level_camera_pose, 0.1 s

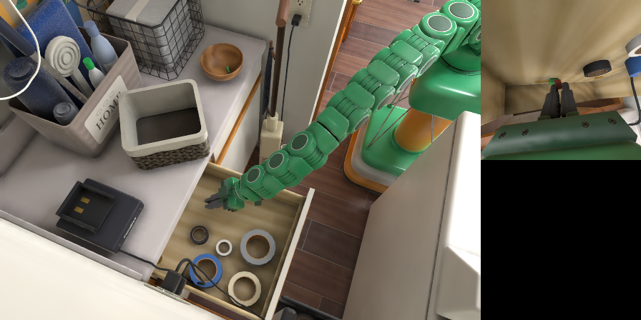R -128 1048 367, -79 61 -9, 12 1 -99, 9. Camera 1104, -2 89 45, 100 3 0
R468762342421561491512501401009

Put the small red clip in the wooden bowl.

R470751345422562497505502400007
